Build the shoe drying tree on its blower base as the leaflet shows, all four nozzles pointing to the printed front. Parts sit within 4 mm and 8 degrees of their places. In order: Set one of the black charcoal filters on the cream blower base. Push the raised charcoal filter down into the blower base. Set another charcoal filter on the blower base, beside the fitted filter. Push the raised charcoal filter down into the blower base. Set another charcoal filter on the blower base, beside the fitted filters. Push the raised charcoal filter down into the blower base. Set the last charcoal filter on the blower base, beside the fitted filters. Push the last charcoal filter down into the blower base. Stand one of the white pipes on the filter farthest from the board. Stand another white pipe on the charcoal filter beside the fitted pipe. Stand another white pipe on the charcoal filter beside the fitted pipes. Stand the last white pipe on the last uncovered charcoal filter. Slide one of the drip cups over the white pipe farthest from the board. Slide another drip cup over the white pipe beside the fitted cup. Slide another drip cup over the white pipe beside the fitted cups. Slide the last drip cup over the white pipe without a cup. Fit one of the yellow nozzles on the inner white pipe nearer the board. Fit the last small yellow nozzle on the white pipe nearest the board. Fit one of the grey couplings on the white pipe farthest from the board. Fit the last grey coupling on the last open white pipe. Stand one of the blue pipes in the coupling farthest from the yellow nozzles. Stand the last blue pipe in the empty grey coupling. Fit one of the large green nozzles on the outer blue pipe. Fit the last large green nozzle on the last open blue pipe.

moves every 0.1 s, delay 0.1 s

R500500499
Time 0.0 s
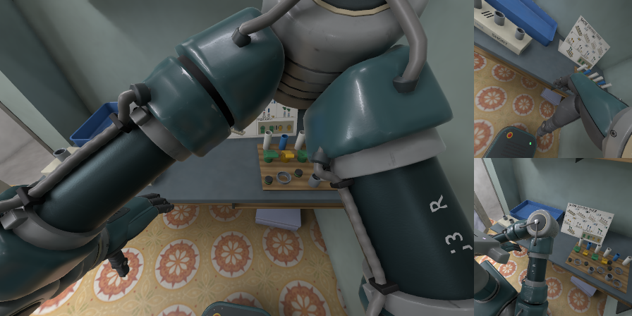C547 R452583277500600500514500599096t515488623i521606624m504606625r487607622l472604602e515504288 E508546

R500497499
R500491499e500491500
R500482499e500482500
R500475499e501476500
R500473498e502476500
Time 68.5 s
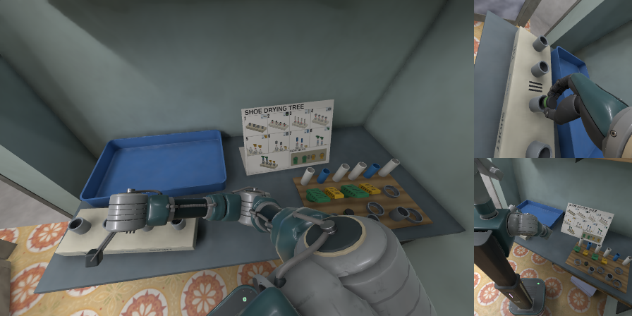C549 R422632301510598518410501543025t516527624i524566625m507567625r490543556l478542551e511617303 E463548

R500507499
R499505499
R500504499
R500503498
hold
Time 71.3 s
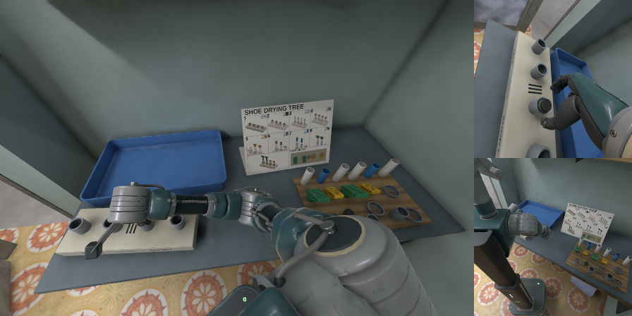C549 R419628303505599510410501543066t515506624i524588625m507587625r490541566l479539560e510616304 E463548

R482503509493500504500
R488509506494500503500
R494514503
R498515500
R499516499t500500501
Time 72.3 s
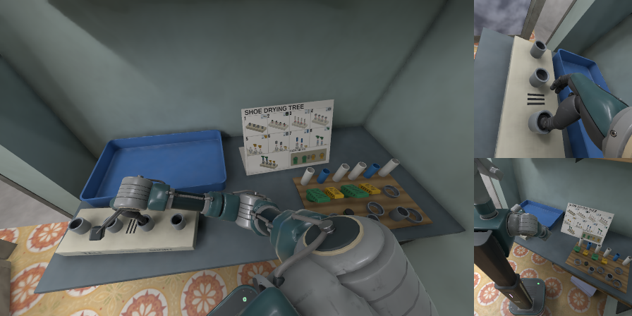C549 R412638306501600500410501543067t515505625i524588625m507587625r490541566l479539560e511619301 E463548

R500509498
R501507498
hold
hold
R501493498t501507500i500494500m500495500
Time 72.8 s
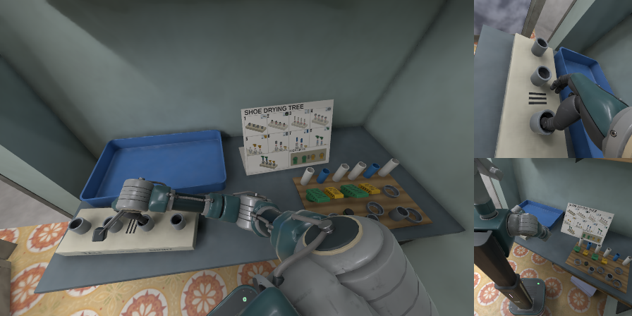C549 R412641306501600500410501543067t514506624i524588625m507587625r490541566l479539560e511619301 E463548

R502478499t501506500
R502459500501500502500t500505500i500494500m500495500
R506449502t500505500i500494500m500495500e490484516
R514447509m500495500
R523453517i499499500m500499499
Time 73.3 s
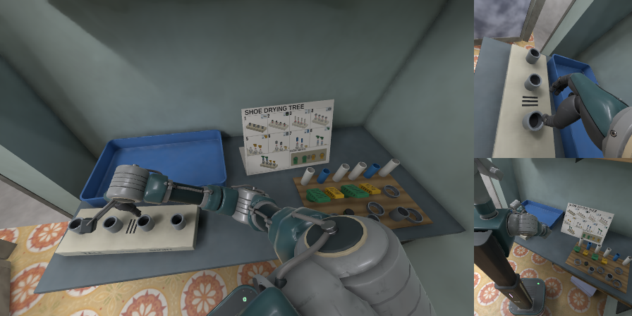C549 R415622308500600500410500543049t515514624i524578625m507579625r490541566l479539560e508614306 E463548

R534466526t500507500i499497500m500496499r500500499l500500498
R541479532t500501500i500499500m500499500r500500501l500501500
R547492534t500505500i500497500m500496500r500500499l500500499
R549499532t500498500i500501500m500501500r500500501l500500501
R552503527m500501500
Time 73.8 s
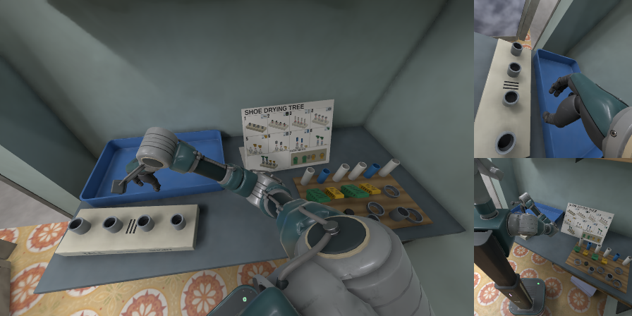C549 R435612323500600500410500543042t515519624i523576625m507576625r490541565l479539559e525610313 E463548

R554503523
R557503518
R558502515
R559502512
R559502510500501500500
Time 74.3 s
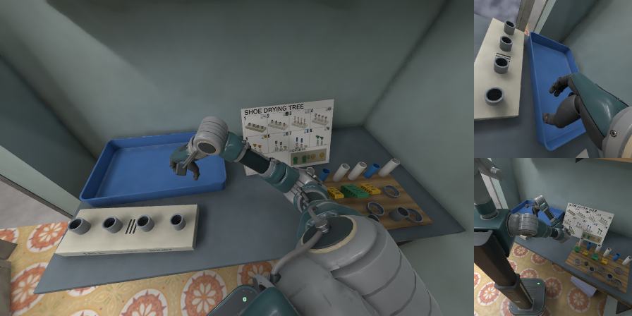C549 R461613332500600500410500543046t515516624i523577625m507577625r490541566l479539560e548608312 E463548

R559502509500503501500
R560501508500505503500e564484468
R559501506501508505500e554494456
R557501504501512506500e544505445
R558502504500514508500e532513435
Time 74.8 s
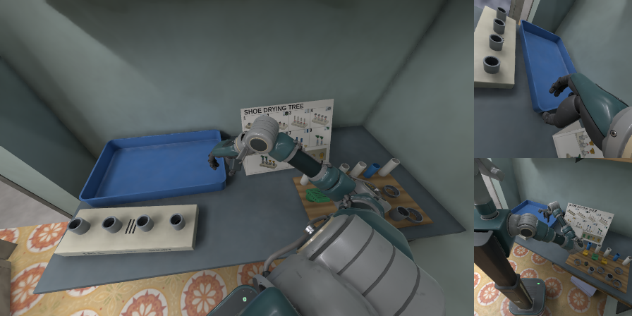C549 R490613337494600501414494550046t515516624i523577625m507577625r490541566l479539560e580602299 E463548

R561502504499516510500e522519428
R563503504498516511500e511521428
R564503503497516511500
R564503502496516511500
R563503501495517510500
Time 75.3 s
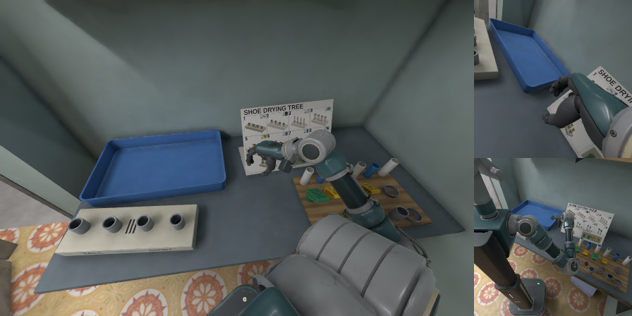C549 R522614339474597502434481572046t515516624i523577625m507577625r490541566l479539560e589611260 E463548

R559503500493517508500
R554502500492518506500
R548502500491519504500
R543502499492519502500
R539501498492519501500
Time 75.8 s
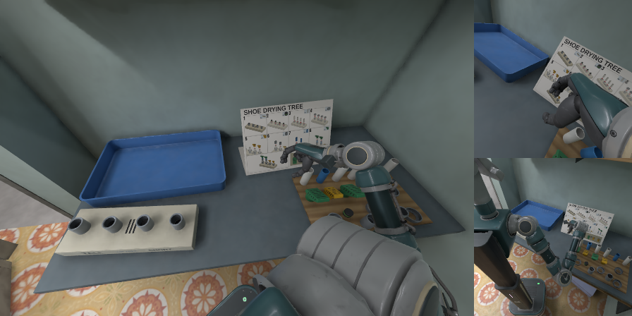C549 R548614340465594501461485591046t515516624i523577625m507577625r490541566l479539560e589612247 E463548

R536501498492520499500
R533501498493520498500
R530500497493519498500
R528500497493519497500
R527500497494519497500
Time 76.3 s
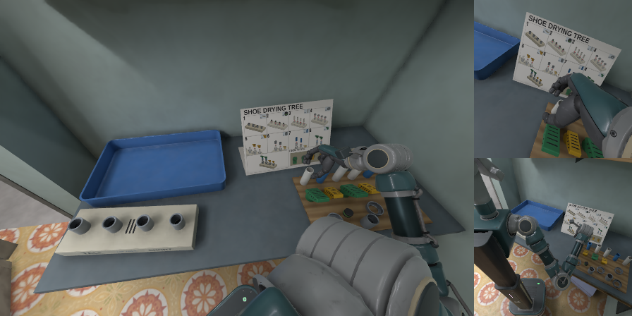C549 R565614339467594501494497600046t515516624i523577625m507577625r490541566l479539560e590609242 E463548

R525500497494520496500
R524500495494520496500
R523499495495519496500
R523499495495519496500
R522499495495519495500
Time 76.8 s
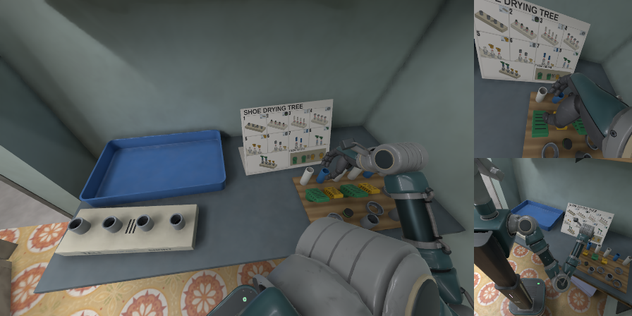C549 R577614337473596502525505597046t515516624i523577625m507577625r490541566l479539560e591608240 E463548

R522499494495520495500
R521500493495520495500
R520499492495520495500
R519499490496519495500
R518499488496519496500
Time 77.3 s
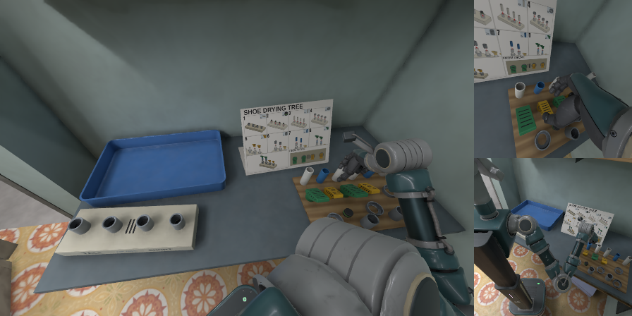C549 R590614334482598503560509580046t515516624i523577625m507577625r490541566l479539560e593606240 E463548

R517499486496520496500
R515498484496520495500
R514500483496520495500
R513502481497519496500
R512507481497520496500
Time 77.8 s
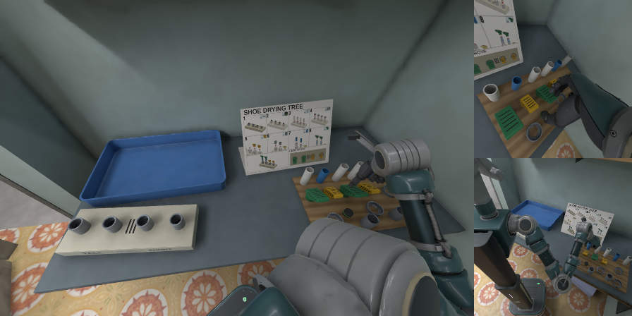C549 R598614327489599502582508557046t515516624i523577625m507577625r490541566l479539560e594605239 E463548

R512511481497520496500
R511518483497520496500
R510525485497520496500
R507535488498518496500e491508492
R504543492498516496500e489509492
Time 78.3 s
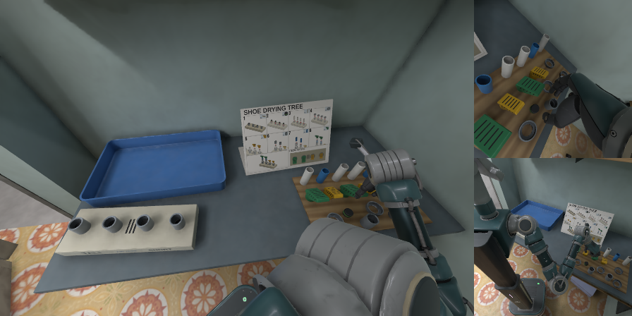C549 R605622318497600501597503525046t515516624i523577625m507577625r490541566l479539560e591607235 E463548

R501544495499510497500e488510492
R500540498500505498500e488509493
R499533499e491507494
R499525500e493504496
R498515500
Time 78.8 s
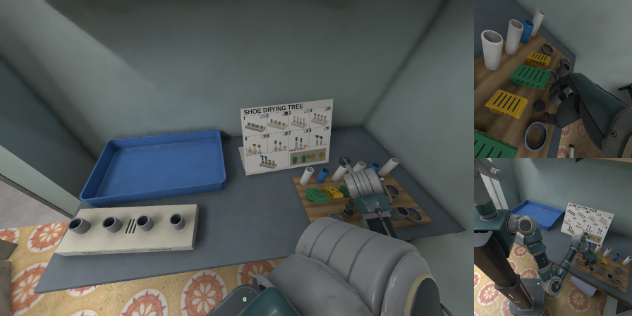C549 R606642316500600500599500512046t515516624i523577625m507577625r490541566l479539560e585612231 E463548

hold
R499500500500500500500
hold
hold
hold
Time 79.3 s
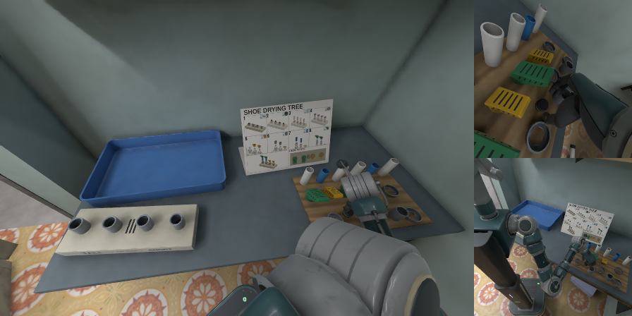C549 R606645316500600500599500512046t515516624i523577625m507577625r490541566l479539560e584612230 E463548

hold
hold
R498499501
hold
hold
R498500500
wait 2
R498509502
R498518504
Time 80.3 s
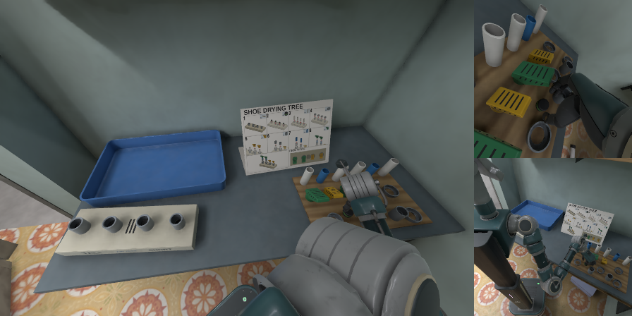C549 R606645317500600500599500512046t515516624i523577625m507577625r490541566l479539560e584613231 E463548

R497522504
R498517502
R498510500
R499503500
hold
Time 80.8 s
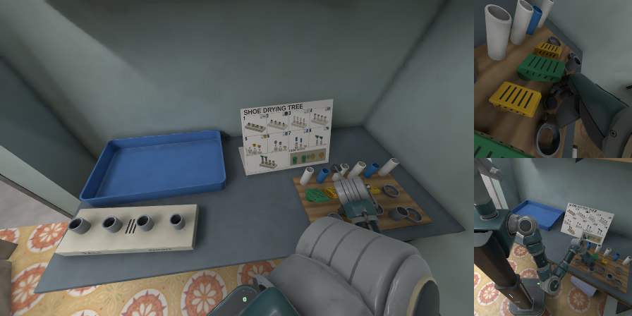C549 R605653318500600500599500512046t515516624i523577625m507577625r490541566l479539560e581615231 E463548

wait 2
Rt500505500i500496500m500496500
hold
Ri500496500m500496500
Rt500504500i500496500m500496500
Ri500496500m500496500
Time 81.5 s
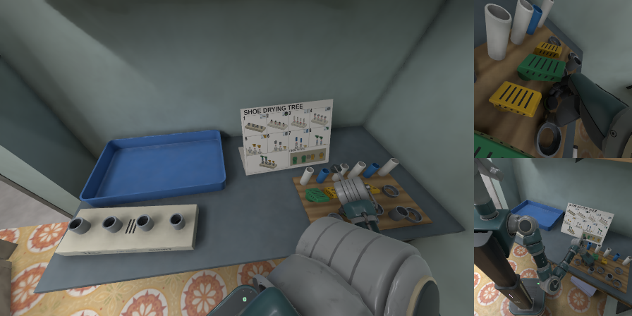C549 R605653318500600500599500512038t515521624i523573625m507574625r490541566l479539560e582615231 E463548

Rt500503500i500496500m500496500
Rt500504500i500496500m500496500
Ri500496500m500496500
Rt500504500i500496500m500496500
Rt499499500i500496500m500501500
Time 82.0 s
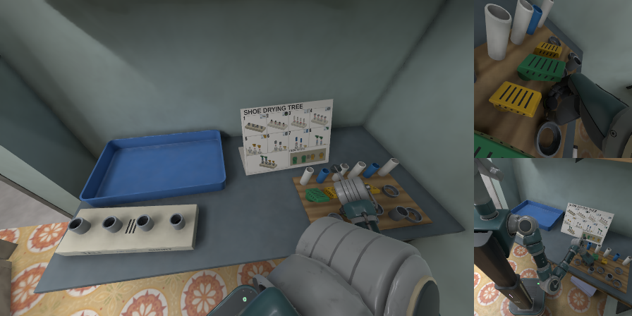C549 R605653318500600500599500512028t516525624i523567625m507568625r490541566l479539560e582615231 E463548

Rt500501500i500501500m499500500
Rt500507499i500499500m500497499r500500499l500500499
Rt501513497i500497499m500494498r500500497l501500497
Rt501511498i500495499
R499496500i499494498m500493498r500500497l501501497
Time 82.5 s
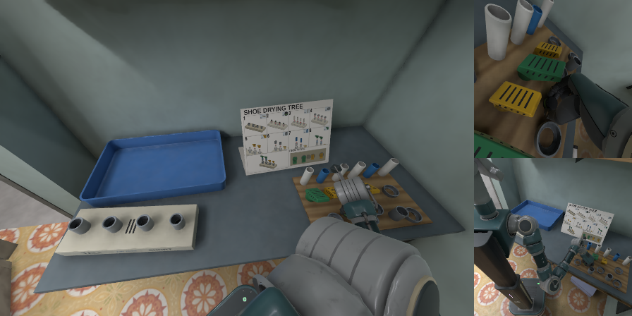C549 R605653318500600500599500512025t515526624i524566625m507568625r490541565l479539559e582615231 E463548

R499490500r500500497l501500497
R499482500t500511497i499495499l500500498e508495504
R499477500r500500497l500500498e509494505
R499470500t501512497r500500497l500500498e510493507
R499460500m499494498l500501498e511492509
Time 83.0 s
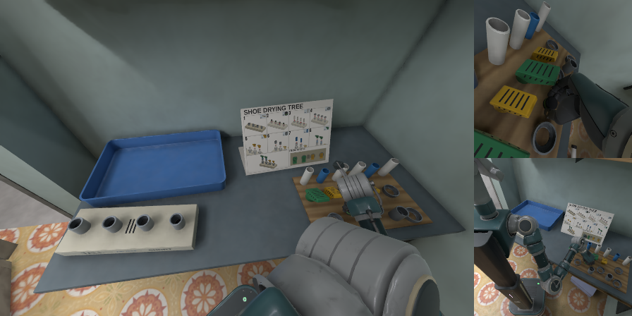C549 R605647318500600500599500512025t515526624i524565625m507567625r491540561l479539554e584613231 E463548

R499452501500496500500t501512497r499501497l500501498e515489510
R498448502500490501500i499495499e517486508
R495451504500484502500t501513497i499494499m500493498l500501499
R492460508501481503500r500501499l500501499
R488474513502480503500t501514496i499493498
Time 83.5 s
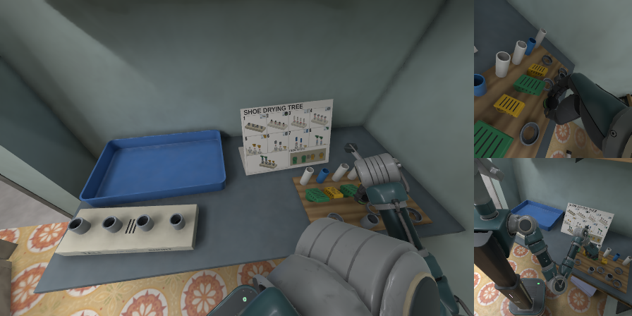C549 R605624319499600500597501524024t516527624i523565625m506567625r490541557l478541552e590608235 E463548

R484487517502479502500m500492497r500502499
R481498519502479502500
R481506519502480502500
R481511517502480503500e500500498
R480513515502480503500e499500495
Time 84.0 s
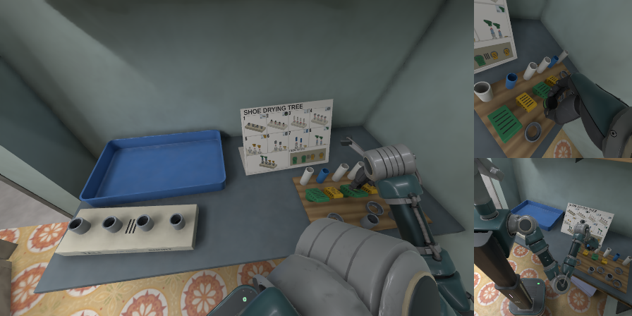C549 R596619328494600501580504560024t516527624i523565625m506567625r490543556l478542551e593606237 E463548

R479512512503480503500e498501494
R477510510503480503500e497502494
R475510508503480503500e497501494
R473508507504480502500e497500494
R472508505504480502500
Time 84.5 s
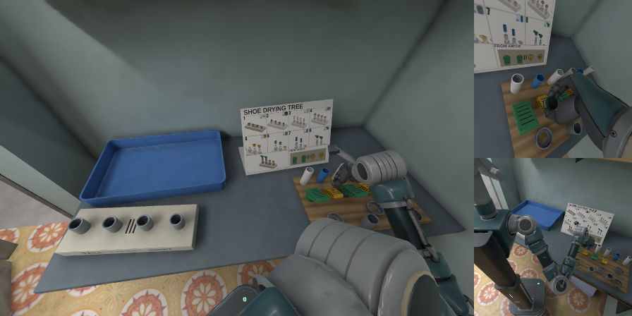C549 R585625333488599502554505584024t516527624i523565625m506567625r490543556l478542551e591606234 E463548

R471506504504480502500
R470506504503480502500
R469505503504480502500
R467506502504480501500
R466505501504480501500
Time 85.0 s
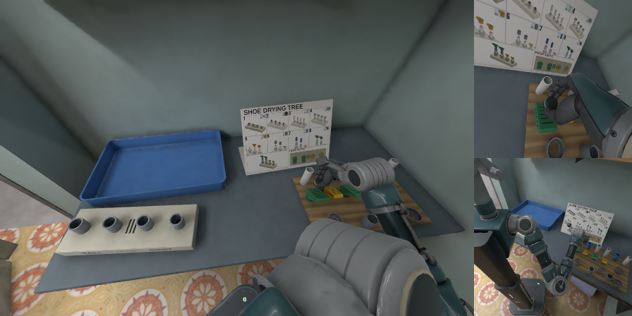C549 R572628335484599502525502597024t516527624i523565625m506567625r490543556l478542551e591606232 E463548

R463505501503480500500
R461504500503480499500
R459504500504480498500
R457504499504480498500
R454504499503480497500
